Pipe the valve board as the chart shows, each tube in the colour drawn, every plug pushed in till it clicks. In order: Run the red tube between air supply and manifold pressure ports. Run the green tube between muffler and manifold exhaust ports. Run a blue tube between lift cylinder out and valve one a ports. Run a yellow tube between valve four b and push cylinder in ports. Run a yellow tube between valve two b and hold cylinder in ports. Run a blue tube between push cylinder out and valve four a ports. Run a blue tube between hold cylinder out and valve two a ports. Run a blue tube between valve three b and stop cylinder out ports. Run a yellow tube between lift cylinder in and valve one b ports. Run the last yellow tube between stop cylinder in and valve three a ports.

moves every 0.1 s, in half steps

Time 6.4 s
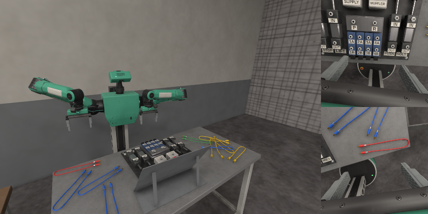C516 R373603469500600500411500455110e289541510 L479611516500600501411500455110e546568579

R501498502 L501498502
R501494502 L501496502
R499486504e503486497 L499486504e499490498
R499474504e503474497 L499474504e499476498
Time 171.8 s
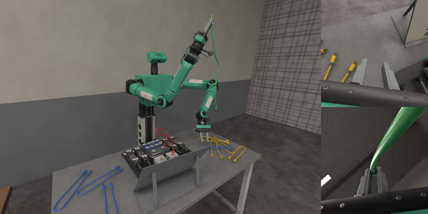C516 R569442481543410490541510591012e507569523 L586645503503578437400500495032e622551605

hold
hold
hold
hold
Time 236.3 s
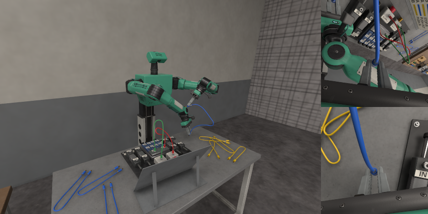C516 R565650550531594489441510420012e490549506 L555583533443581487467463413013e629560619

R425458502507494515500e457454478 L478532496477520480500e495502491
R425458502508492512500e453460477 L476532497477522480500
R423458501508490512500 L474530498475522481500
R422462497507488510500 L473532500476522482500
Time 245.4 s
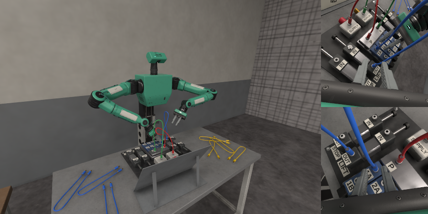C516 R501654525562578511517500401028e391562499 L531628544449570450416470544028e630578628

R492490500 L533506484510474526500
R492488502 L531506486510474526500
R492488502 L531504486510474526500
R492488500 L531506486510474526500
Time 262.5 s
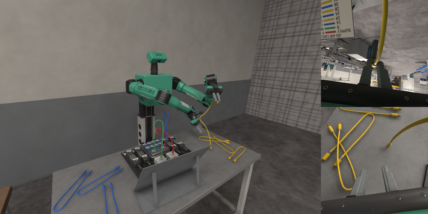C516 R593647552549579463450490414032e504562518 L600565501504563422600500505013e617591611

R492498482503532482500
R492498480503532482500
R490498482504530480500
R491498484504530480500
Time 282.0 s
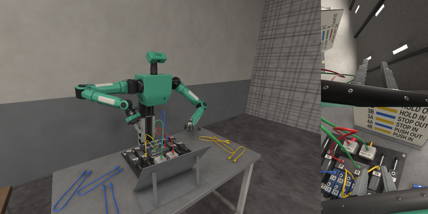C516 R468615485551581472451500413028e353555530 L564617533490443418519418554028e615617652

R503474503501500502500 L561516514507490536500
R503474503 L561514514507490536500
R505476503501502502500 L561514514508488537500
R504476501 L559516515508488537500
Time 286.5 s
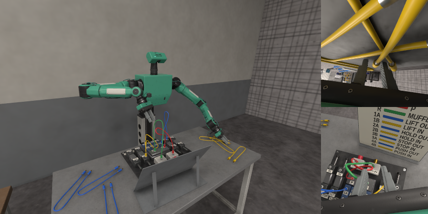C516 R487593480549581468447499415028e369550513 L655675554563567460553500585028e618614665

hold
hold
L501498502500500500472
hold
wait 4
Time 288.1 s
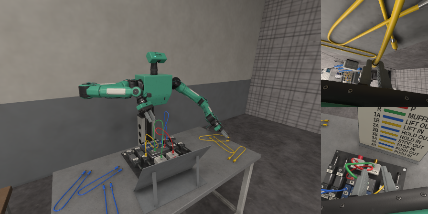C516 R487593480549581468447499415028e369550513 L652658554563567460553500585013e621609668

L471414507500502500500
L466406506
L460404506500504500500
L456404507
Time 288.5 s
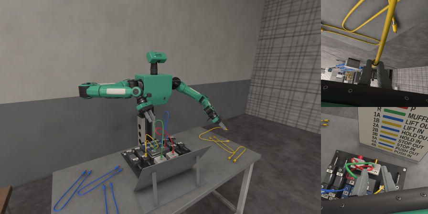C516 R487593480549581468447499415028e369550513 L645639555562567459555500584013e625603669

L452402509499504498500
L448404508
L446406508500504500500
L448406508500506500500
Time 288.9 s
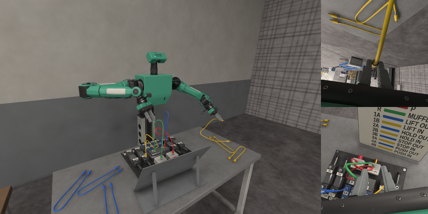C516 R487593480549581468447499415028e369550513 L634618557562566457557500582013e627598667

L452412507500506500500
L458420505500506500500
L463424503
L467428502500504500500
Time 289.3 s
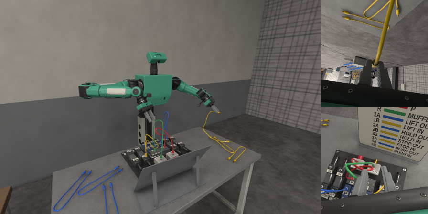C516 R487593480549581468447499415028e369550513 L625601557560566455560500580013e630594662

L473428500500506500500
L481428500500506500500
L491432497500506500500
L501440496500506500500
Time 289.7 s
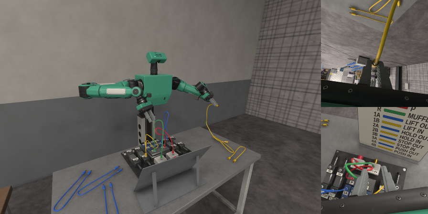C516 R487593480549581468447499415028e369550513 L620586557558566452564500577013e632589655

L508444493498504501500
L513446494498504501500
L515446493499504498500
L516446491499506498500
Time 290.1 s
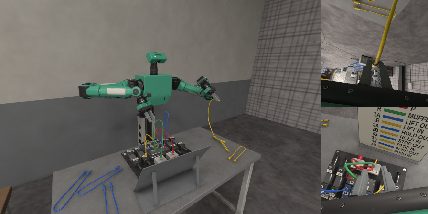C516 R487593480549581468447499415028e369550513 L623574555557565450566500575013e633584652

L518446490500506500500
L522444489498506501500
L522436485497508499500e504480478
L519432479499510498500
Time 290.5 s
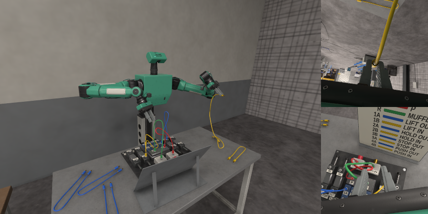C516 R487593480549581468447499415028e369550513 L627562551554565446570501571013e634578648

L507444469499510498500
L495460458497510499500
L484474450497510499500
L480480450499510498500
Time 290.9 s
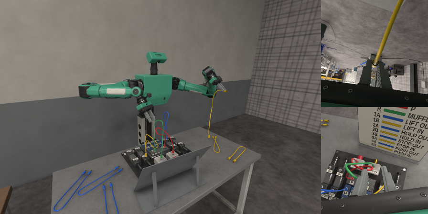C516 R487593480549581468447499415028e369550513 L627553542550564442575500566013e634574639

L480482450499510498500
L480482450498510501500
L473502448498510501500
L466522446497510499500
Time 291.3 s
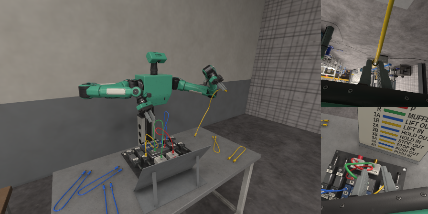C516 R487593480549581468447499415028e369550513 L623551530546564438580500560013e631573629

L463532449499508498500
L464534453500506500500
L464530459
L468526466498504501500e482520470
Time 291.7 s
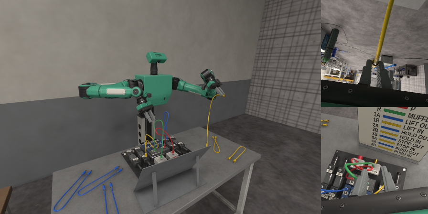C516 R487593480549581468447499415028e369550513 L615558519544563436583500556013e628576621

L476530476e486522481
L483534486e488524489
L490528495
L491520499
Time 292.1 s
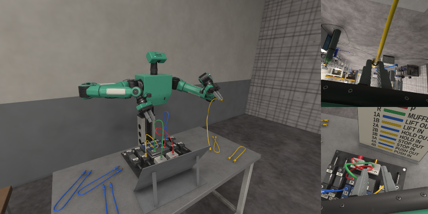C516 R487593480549581468447499415028e369550513 L611565515543563435583500555013e625581618

L494510502
L499502503
hold
hold
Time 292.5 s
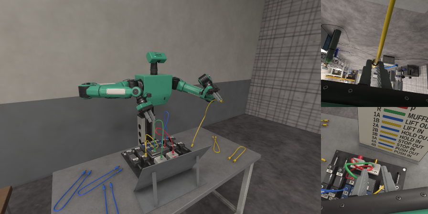C516 R487593480549581468447499415028e369550513 L610567514543563435583500555013e625581618

hold
hold
hold
hold
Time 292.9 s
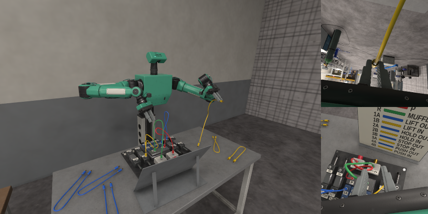C516 R487593480549581468447499415028e369550513 L610567514543563435583500555013e625581618

L500498506
hold
hold
hold
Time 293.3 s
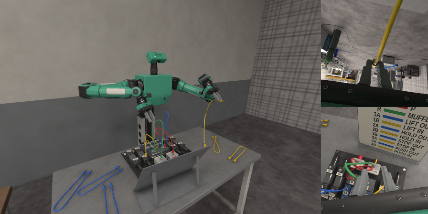C516 R487593480549581468447499415028e369550513 L610567515543563435583500555013e625581619

L501498502
hold
hold
hold
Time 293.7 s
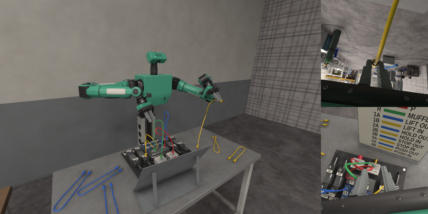C516 R487593480549581468447499415028e369550513 L610567514543563435583500555013e625581619

hold
hold
hold
hold
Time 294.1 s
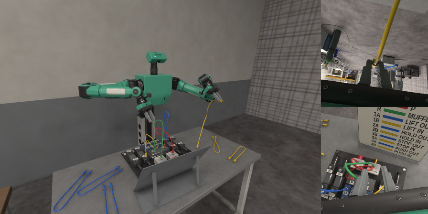C516 R487593480549581468447499415028e369550513 L610567515543563435583500555013e625581619

hold
hold
R522498510501500502504
R545496515503500503500
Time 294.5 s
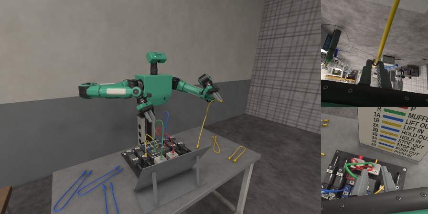C516 R489593480548582468447499415028e370550512 L610567515543563435583500555013e625581619

R571496520506500505500
R589498523508500506500e592478440
R599496528508498506500e609474441
R602494531508498506500e615474447
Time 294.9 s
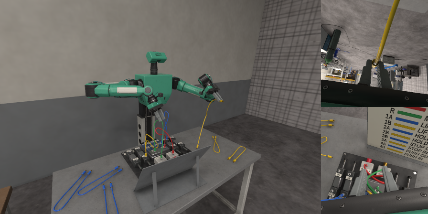C516 R506593484545585473447501415032e389546500 L610567514543563435583500555013e625581619

R604494532506498506500
R604494530506498505500
R605496528505498503500
R603496528505498503500
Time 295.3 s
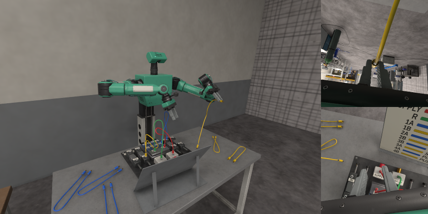C516 R529592490542588478448504414032e414542492 L610567515543563435583500555013e625581619

R602500533
R599506540502498499500e609496493
R586522555e598500499
R571538566499496498500
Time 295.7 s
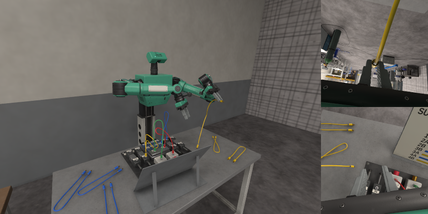C516 R551595499541589481449505414032e437541490 L611567515543563435583500555013e625581619

R550552574499496496500
R533560578498498494500
R521566581496498493500
R519568582496496493500
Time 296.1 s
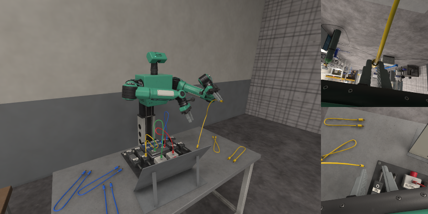C516 R560608515544587480451505413032e451547491 L611567515543563435583500555013e625581619

R519568582494496494500
R519568582493498492500
R519566582493498492500
R519566580493498492500
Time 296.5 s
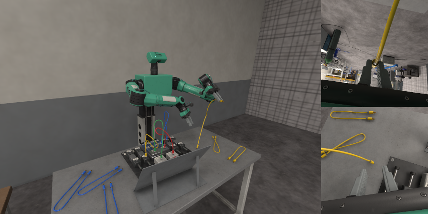C516 R565623532549584477453503412032e463558493 L611567515543563435583500555013e625581619

R519566580491498490500
R520566578491498490500
R524566562493498492500
R528564542496498493500
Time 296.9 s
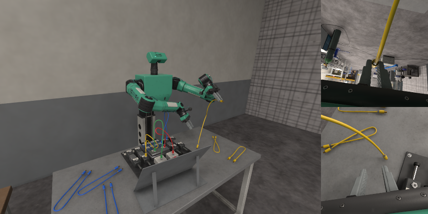C516 R570638548555579473455501411032e476571500 L611567515543563435583501555013e625581619

R526552517497498497500
R520536498
R511516495
R501502497
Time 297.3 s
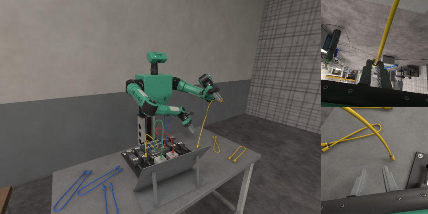C516 R575646549556578472455500410032e480577503 L611567515543563435583501555013e625581619

hold
hold
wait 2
R496500499
R493500498
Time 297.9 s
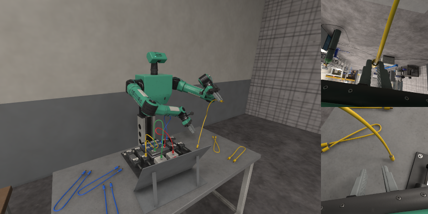C516 R575647549556578472456500410032e480577503 L611567515543563435583501555013e625581619

hold
hold
hold
R500508492497500503500
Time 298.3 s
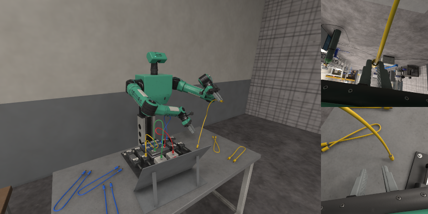C516 R575647549556578472456500410032e480577503 L611567515543563435583501555013e625581619

R500520479492500509500
R502530468488500516500
R503538461486498521500
R503542457486498521500
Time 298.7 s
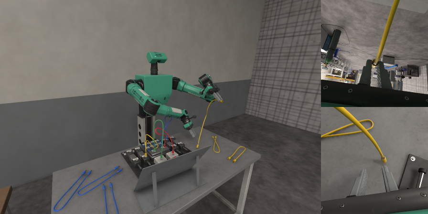C516 R576654541546582465457486411032e484576505 L611567515543563435583501555013e625581619

R503544455486498521500
R505540463488498516500
R505536469491500511500
R508534479
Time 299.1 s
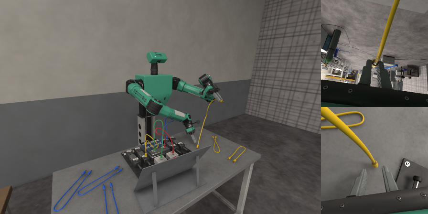C516 R577663533537583459460475412032e488576508 L611567515543563435583501555013e625581619

R511532482
R510528486
R509524489
R505514494
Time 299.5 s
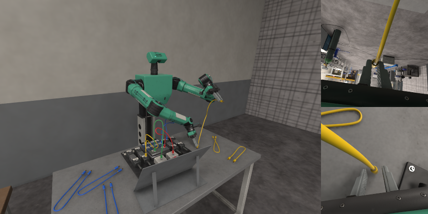C516 R580670530537583459460475412032e490580510 L611567515543563435583501555013e625581619

hold
hold
hold
R497498499500500500468
hold
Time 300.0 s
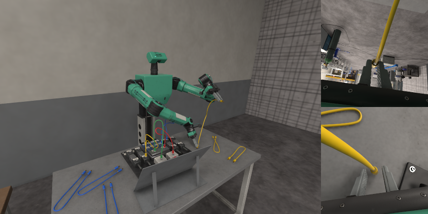C516 R580670530537583459460475412024e490580510 L611567515543563435583501555013e625581619

hold
hold
hold
hold
R492476507500502500500
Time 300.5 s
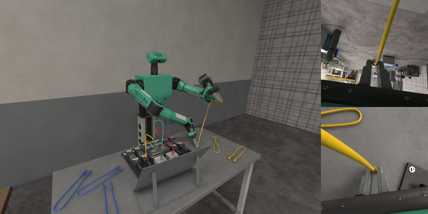C516 R580670530537584459460475412012e490580510 L611567515543563435583501555013e625581619

R485454513501504502500 L494496502
R478432517501508502500 L488496502500502506500
R473416521501510504500 L480496502500506515500
R466404519501512504500 L471498503501508523500
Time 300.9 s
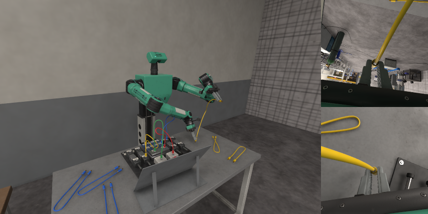C516 R576654534533584458455475414012e489573507 L608566515536566434585507553013e625582618

R463400516503512503500 L465498503501508529500
R456400507504512501500e474450477 L459500502500506534500
R451402498504510501500e462452472 L453500504501504535500
R446404490504508501500 L445502507503500537500
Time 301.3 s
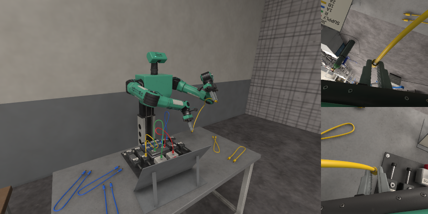C516 R566633535529586458449477417012e483561502 L600567516516573433582528550013e623585617

R443406486506508500500 L442504508505498536500
R442406482506508498500 L440506508507494536500
R443406480506506498500 L438506509509492535500
R443408478506506498500 L436506510509490535500
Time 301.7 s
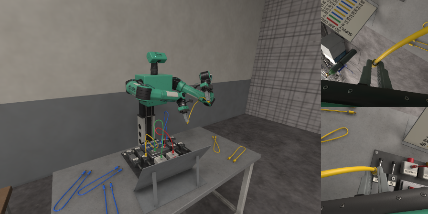C516 R555613531529587460445481419012e471549496 L587568517499578438569546556013e619589612

R440412477506508498500 L436506510509490535500e481514479
R438416469506508498500 L432508509509490535500e489506487
R435422460506506498500 L428508510508488533500e485512486
R432432450505506496500 L422508512508486533500e482514483
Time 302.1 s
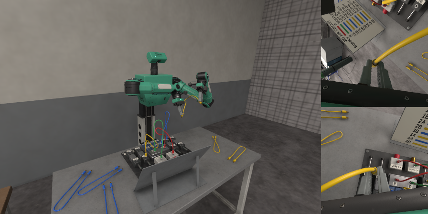C516 R542596524529588463440486421012e453539492 L573570519484579442550558564013e616591608

R430440442505506496500 L416510512508486533500e488510487
R426450437505504496500 L412514513508484533500e483514484
R425458435505504496500 L406514515510482531500e467526475
R421468435503506495500 L404514515510480531500
